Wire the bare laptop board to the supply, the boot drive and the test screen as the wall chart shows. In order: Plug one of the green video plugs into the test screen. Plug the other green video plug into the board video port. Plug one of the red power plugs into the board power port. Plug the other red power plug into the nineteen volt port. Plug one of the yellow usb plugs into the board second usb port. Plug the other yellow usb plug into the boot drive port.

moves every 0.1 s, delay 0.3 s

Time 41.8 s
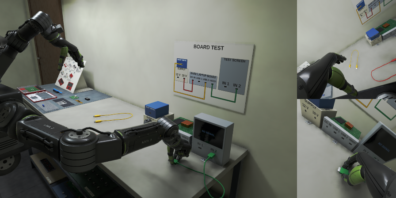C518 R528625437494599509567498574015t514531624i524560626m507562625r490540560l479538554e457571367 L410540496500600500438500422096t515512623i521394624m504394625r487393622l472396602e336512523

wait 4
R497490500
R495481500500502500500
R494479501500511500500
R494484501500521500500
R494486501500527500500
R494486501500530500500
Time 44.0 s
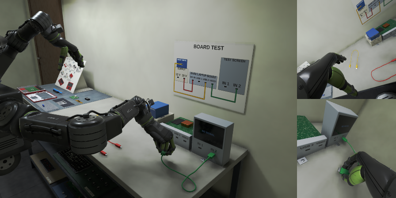C518 R517616440508599509587497451015t514531624i524560626m507562625r490540560l479538554e462562376 L410540496500600500438500422096t515512623i521394624m504394625r487393622l472396602e336512523

R501498501500507500500
hold
hold
R504498505500501500500
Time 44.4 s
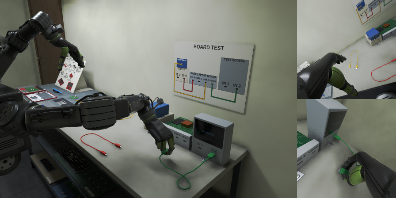C518 R518617442511599507569497428015t513531624i524560626m507562625r490540560l479538554e465553388 L410540497500600500438500422096t515512623i521394624m504394625r487393622l472396602e336512523

R510498510500502500500
R515498515501504500500
R518498517501505500500e503488533
R522497520501506499500e502487540
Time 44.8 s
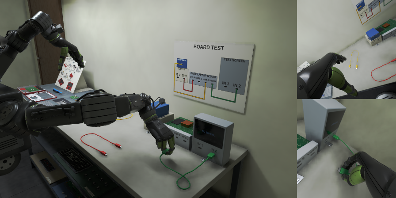C518 R520617443511599506567498426015t513531624i524560626m507562625r490540560l479538554e466552391 L410540496500600500438500422096t515512623i521394624m504394625r487393622l472396602e336512523

R523496520501506499500e501491542
R519497518500505499500
R516497515500503499500
R511498511
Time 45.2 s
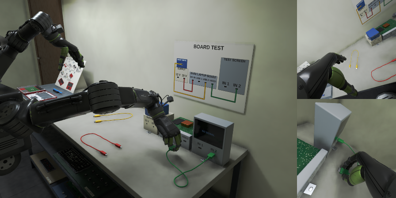C518 R528617451511599507562498421015t513531624i524560626m507562625r490540560l479538554e467547405 L410540496500600500438500422096t515512623i521394624m504394625r487393622l472396602e336512523

R507498507
R504498504
R502498502
R501498502
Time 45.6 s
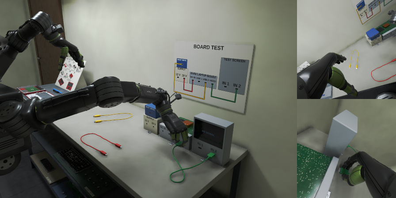C518 R536617458512599506558498418015t513531624i524560626m507562625r490540560l479538554e467548418 L410540496500600500438500422096t515512623i521394624m504394625r487393622l472396602e336512523

R501498503
R501499503
R500499503
R501499504
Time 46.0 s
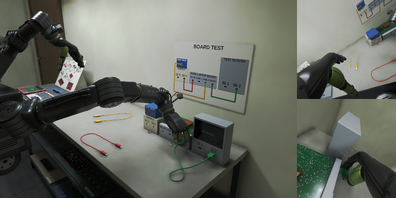C518 R537616459512599507558498419015t513531624i524560626m507562625r490540560l479538554e467549420 L410540496500600500438500422096t515512623i521394624m504394625r487393622l472396602e336512523

R501499505
hold
R500499505
hold
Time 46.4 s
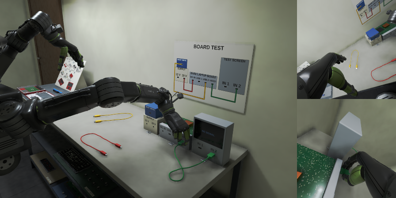C518 R538617460512599506557498418014t512531624i524559626m507562625r490540560l479538554e467550422 L410540496500600500438500422096t515512623i521394624m504394625r487393622l472396602e336512523

hold
R498498500
R496498497
R497499496
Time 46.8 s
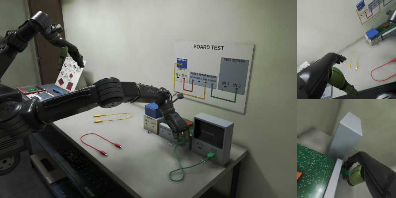C518 R538617460512599506557498418014t512531624i524560626m507562625r490540560l479538554e467550423 L410540496500600500438500422096t515512623i521394624m504394625r487393622l472396602e336512523

R499498496
hold
hold
R499498501
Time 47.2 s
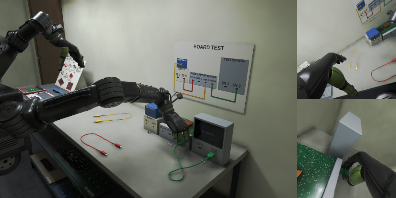C518 R537617460512599507558498419015t513531624i524559626m507562625r490540560l479538554e467549421 L410540497500600500438500422096t515512623i521394624m504394625r487393622l472396602e336512523

R500498503
R501499503
R500499503
R500499505
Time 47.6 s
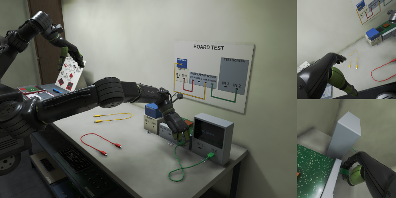C518 R538616459512599507558498418015t513531624i524559626m507562625r490540560l479538554e467549420 L410540496500600500438500422096t515512623i521394624m504394625r487393622l472396602e336512523

R500499506
hold
hold
R499498500
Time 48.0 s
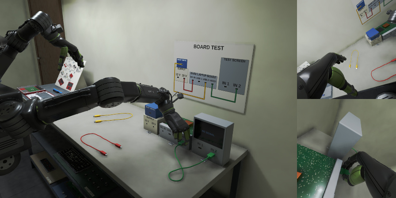C518 R538617460512599506557498418014t512531624i524559626m507562625r490540560l479538554e467550422 L410540496500600500438500422096t515512623i521394624m504394625r487393622l472396602e336512523

R497498496
R497498495
R498499496
R499498498
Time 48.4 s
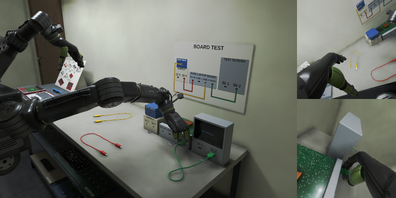C518 R538616460512599506557498418014t512531624i524559626m507562625r490540560l479538554e467549422 L410540496500600500438500422096t515512623i521394624m504394625r487393622l472396602e336512523

R499498500
R499498501
R500498502
R501498503
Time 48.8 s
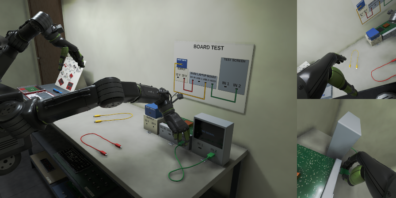C518 R538617459512599507558498419015t513531624i524559626m507562625r490540560l479538554e467549420 L410540496500600500438500422096t515512623i521394624m504394625r487393622l472396602e336512523

R500499503
R500499505
R500499506
hold
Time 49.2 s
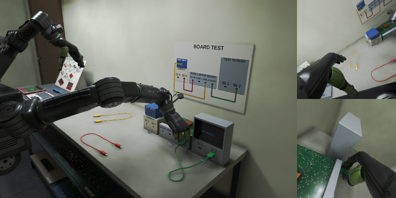C518 R538616459512599507558498418014t512531624i524559626m507562625r490540560l479538554e467549421 L410540496500600500438500422096t515512623i521394624m504394625r487393622l472396602e336512523

hold
R499498500
R497498496
R497498496
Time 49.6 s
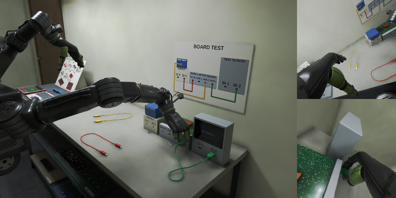C518 R538617460512599506557498418014t512531624i524559626m507562625r490540560l479538554e467550422 L410540496500600500438500422096t515512623i521394624m504394625r487393622l472396602e336512523

R498497497
hold
hold
R499498501
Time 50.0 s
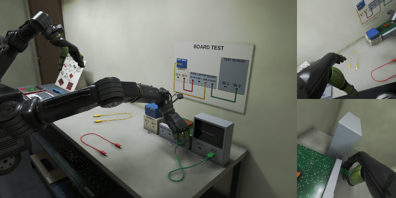C518 R538617459512599507558498419014t512531624i524559626m507562625r490540560l479538554e467549420 L410540497500600500438500422096t515512623i521394624m504394625r487393622l472396602e336512523

R500499502
R501499503
R500498503
R500498505
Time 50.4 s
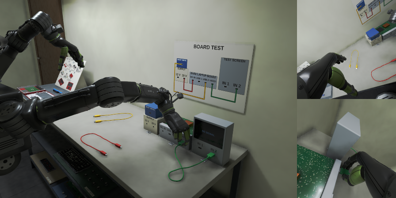C518 R538616459512599507558498418014t513531624i524559626m507562625r490540560l479538554e467549420 L410540496500600500438500422096t515512623i521394624m504394625r487393622l472396602e336512523

R500499506
hold
hold
R498498500
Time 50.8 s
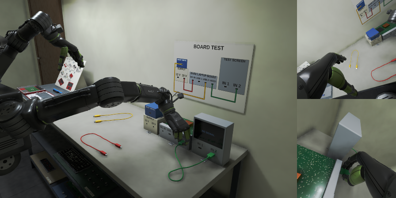C518 R538616459512599506558498418014t512531624i524559626m507562625r490540560l479538554e467549422 L410540496500600500438500422096t515512623i521394624m504394625r487393622l472396602e336512523

R497498496
R497498496
R498497497
hold
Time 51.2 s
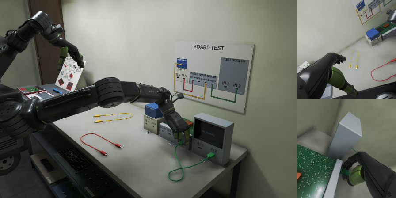C518 R538616459512599506558498418014t512531624i524559626m507562625r490540560l479538554e467549422 L410540496500600500438500422096t515512623i521394624m504394625r487393622l472396602e336512523

hold
R499498501
R500499503
R501499503
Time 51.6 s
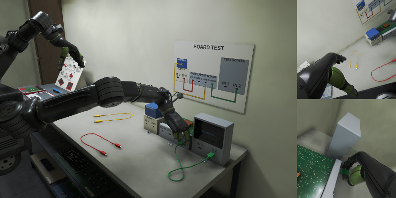C518 R538616459512599507558498419014t512531624i524559626m507562625r490540560l479538554e467549420 L410540496500600500438500422096t515512623i521394624m504394625r487393622l472396602e336512523

R500498503
R500498505
R500499506
hold
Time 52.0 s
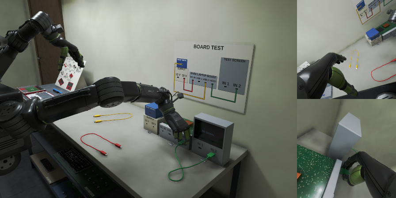C518 R538616459512599507558498418014t512531624i524559626m507562625r490540560l479538554e467549421 L410540496500600500438500422096t515512623i521394624m504394625r487393622l472396602e336512523

hold
R497499501
R494499497500500500500
R492499494
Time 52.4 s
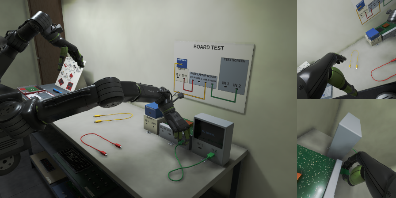C518 R538616459512599506557498418014t512531624i524559626m507562625r490540560l479538554e467549422 L410540496500600500438500422096t515512623i521394624m504394625r487393622l472396602e336512523

R490500493
R489499494501500500500
R490499495
R494499497
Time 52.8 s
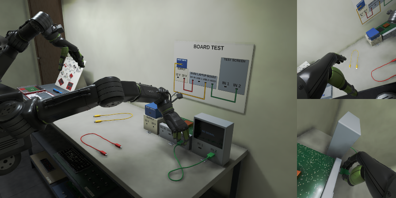C518 R536616459512599506557498418014t512531624i524559626m507562625r490540560l479538554e467548420 L410540497500600500438500422096t515512623i521394624m504394625r487393622l472396602e336512523

hold
hold
hold
R498498499500501499500
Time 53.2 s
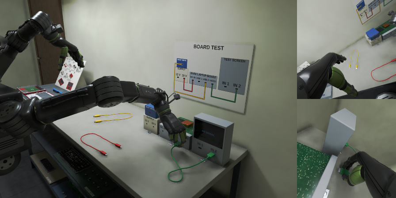C518 R533617457512599507557499418014t512531624i524559626m507562625r490540560l479538554e467547416 L410540496500600500438500422096t515512623i521394624m504394625r487393622l472396602e336512523

R497498497 B500498502
R495498493500501500500 B501496506
R493499489500502500500 B502493510
R491500486500503500500 B503490513
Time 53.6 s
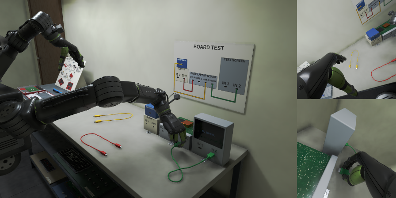C518 R533617457512599507557499418014t512531624i524559626m507562625r490540560l479538554e467547416 L410540496500600500438500422096t515512623i521394624m504394625r487393622l472396602e336512523

R489499484500503500500 B504488516
R488499481500504500500 B505487517
R487498482500504500500 B504486518
R488498483500503501500 B504487518
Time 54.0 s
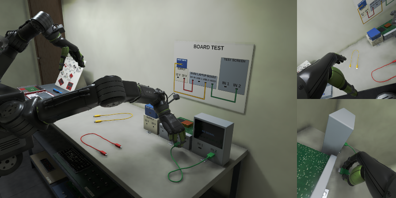C518 R533617457513599507557498418014t512531624i524559626m507562625r490540560l479538554e470546414 L411540497500600500440500420096t515512623i521394624m504394625r487393622l472396602e336512522

R489498484500503501500 B504489516
R490498487500503500500 B503490513
R492498491 B502493509
R495499494500501500500 B501496505
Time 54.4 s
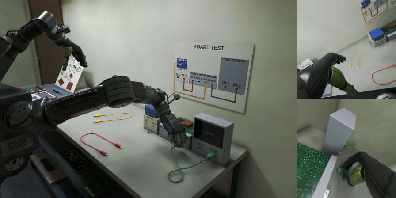C518 R533617456512599507557499418014t512531624i524559626m507562625r490540560l479538554e477545410 L414540499500600500444500417096t515512623i521394624m504394625r487393622l472396602e337512520

hold
hold
hold
hold
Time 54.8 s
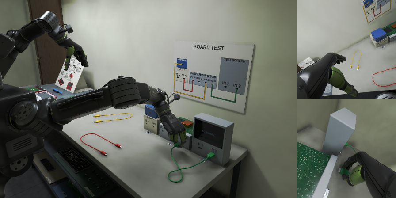C518 R533617457512599507557499418014t512531624i524559626m507562625r490540560l479538554e481546408 L415540500500600500447500415096t515512623i521394624m504394625r487393622l472396602e338512518

hold
R503498502500501500500
R506498505
R506498506499501500500
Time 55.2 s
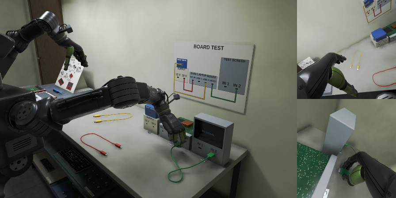C518 R533617457512599507557499418014t512531624i524559626m507562625r490540560l479538554e481546408 L415540500500600500447500415096t515512623i521394624m504394625r487393622l472396602e338512518

R505498505
R504497503
R502498502
R501498501
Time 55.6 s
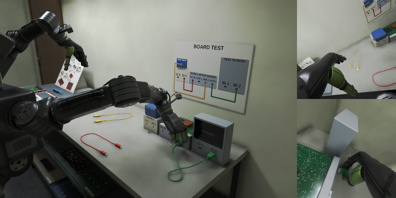C518 R536617458512599506556498417014t512531624i524559626m507562625r490540560l479538554e481546412 L415540500500600500447500415096t515512623i521394624m504394625r487393622l472396602e338512518

R501498502
R501498503
R500498504 L498499500
R500499505
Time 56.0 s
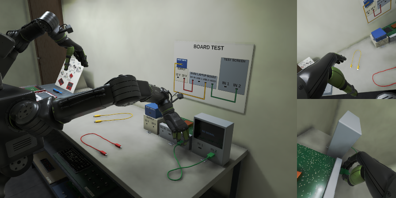C518 R537617460512599506555498417014t512531624i524559626m507562625r490540560l479538554e481546414 L415540499500600500447500415096t515512623i521394624m504394625r487393622l472396602e338512518

R500499505
R500498505501500499500
hold
hold
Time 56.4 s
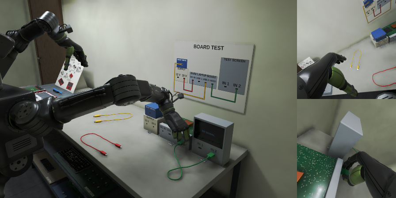C518 R538617460512599505555498417014t512531624i524559626m507562625r490540560l479538554e481546416 L415540499500600500447500415096t515512623i521394624m504394625r487393622l472396602e338512518

Rt505518495i499494498m499496499r500500506l499501505
Rt506526491i498486495m499488495r500501504l499501504
Rt509541480i496477490m498480490r499501500l500502501
Rt510545475i495472487m498475487l501501497
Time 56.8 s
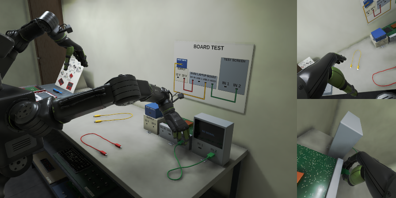C518 R538617460512599505555498416014t511532624i524560626m507563625r490540560l479538554e481546416 L415540499500600500447500415096t515512623i521394624m504394625r487393622l472396602e338512518

hold
Rr500500497l501501498
Rt510543476l501498499
hold
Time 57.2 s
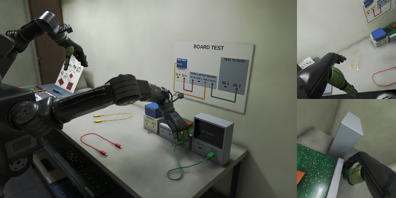C518 R538617461512599505555498416014t511534624i523561626m507564625r490541561l479540556e481546417 L415540499500600500447500415096t515512623i521394624m504394625r487393622l472396602e338512518

Rt511543476
hold
hold
hold
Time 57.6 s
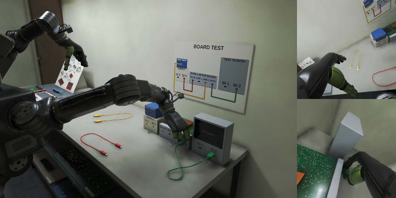C518 R538617461512599506555498416013t510534624i523561626m510564625r490541559l479538554e481546417 L415540499500600500447500415096t515512623i521394624m504394625r487393622l472396602e338512518

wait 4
R500499506
R500499508
R501498510
R501499511
R501499513
R502499514
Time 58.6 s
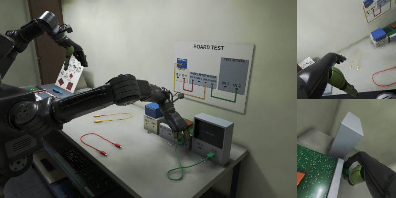C518 R538617461513599505554498416013t509534624i523561626m510564625r490541559l479538554e481546417 L415540499500600500447500415096t515512623i521394624m504394625r487393622l472396602e338512518

R502500515
R502500516
R501499514
R501499512
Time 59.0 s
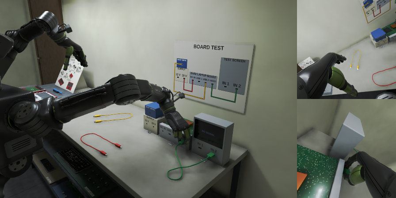C518 R539616462512599505554497416013t508535623i522561626m510564625r490541559l479538554e481546420 L414540498500600500447500415096t515512623i521394624m504394625r487393622l472396602e338512518

R500499507
R499498502
R499498497
R498497494
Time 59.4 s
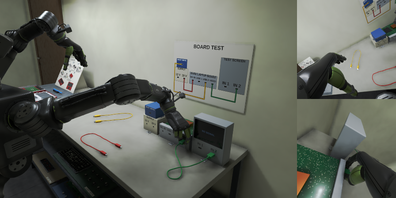C518 R539617463512599504553497415013t509535623i522562626m510564625r490541559l479538554e481546421 L414540498500600500447500415096t515512623i521394624m504394625r487393622l472396602e338512518

R498497495
R498498496
hold
hold
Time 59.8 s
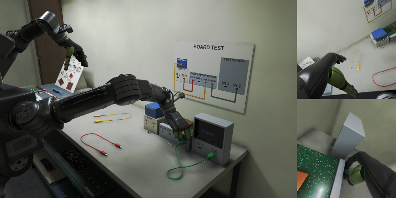C518 R539616462513599506555498416013t511533624i523561626m510563625r490541559l479538554e481546417 L415540500500600500447500415096t515512623i521394624m504394625r487393622l472396602e338512518

Rt508534484i497479491m495482491
Rt503512497i499493498m498493498
Rt500499500i500501500m500501500
Rt500497500i500504500m501503500
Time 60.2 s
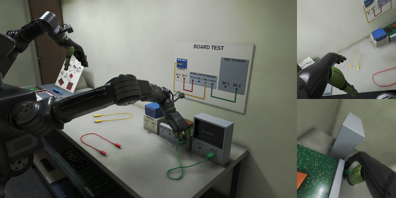C518 R539616462513599507555498417013t510533624i523560626m511563625r490541559l479538554e481546416 L415540500500600500447500415096t515512623i521394624m504394625r487393622l472396602e338512518

Rt500497500i499506500m501505500
Rt502494499i500508499m499507499r500500502l500500503
Rt504496500i500505500m497502500r500500504
Rt504498500i501502500
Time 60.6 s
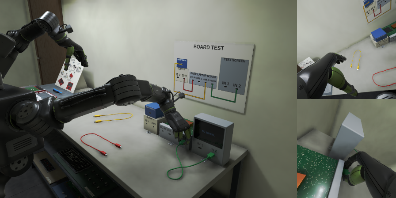C518 R539616461513599506555498417019t511529625i523561626m511565626r490541559l479538554e481546416 L415540499500600500447500415096t515512623i521394624m504394625r487393622l472396602e338512518

Rt502501500i501500500m497497500r500500504
Rr500500502l500501501
R498497499r500500502
R496490497r500500502l500501501
